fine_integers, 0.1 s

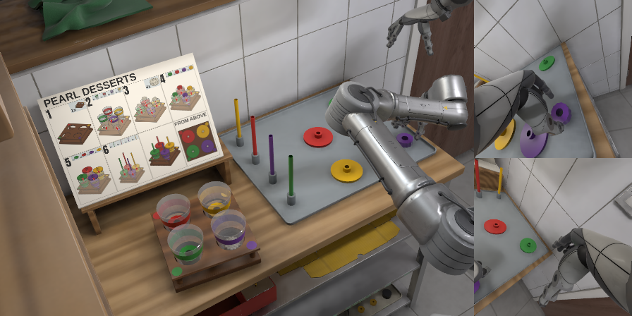R 674 -273 246, 0 0 -100, 94 34 0, 104, tips 9 -10 133, 25 112 135, 6 113 135, -11 113 131. L 553 -172 53, 0 0 -100, -98 -18 0, 39, tips 12 -13 134, 16 -88 136, 7 -47 80, -11 -44 72. Base. Camera -228 864 1112, 64 -36 -68, -55 -83 -8
67447,-27340,24609,-18000,-25719,13,10370,876,-997,13307,2487,11225,13492,650,11268,13535,-1135,11307,13135,55346,-17173,5327,24095,-20154,9,3851,1237,-1293,13442,1632,-8824,13558,653,-4704,8002,-1073,-4362,7155,0,0,0

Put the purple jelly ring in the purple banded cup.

67458,-27365,24595,-18005,-25728,28,10370,877,-993,13308,2491,11221,13493,655,11266,13535,-1140,11305,13136,55418,-17161,3734,24097,-20154,-7,3866,1224,-1315,13442,1627,-8842,13558,654,-4705,8045,-1072,-4362,7164,2,11,3
